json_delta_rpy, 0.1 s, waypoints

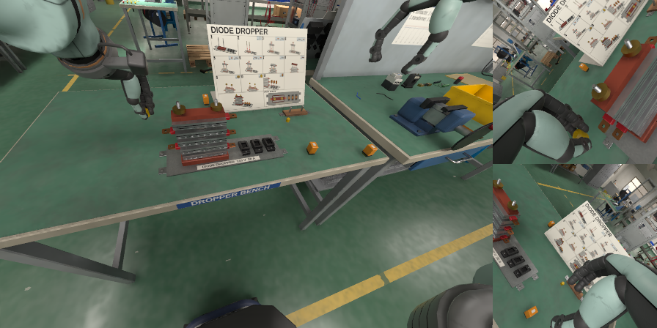R 466 -370 321, -1 0 -100, 98 20 -1, 43, tips 12 12 105, 20 67 105, 6 67 105. L 580 66 192, -1 0 -100, -98 20 1, 6, tips 13 -29 104, 20 -46 106, 5 -50 105. Base. Camera 235 -28 397, 60 -25 -76, -29 -95 9

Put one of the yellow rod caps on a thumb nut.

{"right": {"position": {"x": -0.1, "y": 1.0, "z": 0.2}, "thumb": {"thumb_x": 0.0, "thumb_y": -0.1, "thumb_z": 0.0}, "index": {"index_x": 0.0, "index_y": 0.1, "index_z": 0.0}, "middle": {"middle_x": 0.0, "middle_y": 0.1, "middle_z": 0.0}}, "left": {"position": {"x": 26.4, "y": -51.5, "z": 36.3}, "rotation": {"roll": 0.0, "pitch": -0.4, "yaw": 9.5}, "grip": 0.00, "thumb": {"thumb_x": 0.7, "thumb_y": -8.0, "thumb_z": -2.6}, "index": {"index_x": -1.0, "index_y": 3.6, "index_z": -1.6}, "middle": {"middle_x": -0.3, "middle_y": 4.3, "middle_z": -2.0}}, "base": {"forward": -0.1, "left": 0.1, "turn_left": 0.0}}
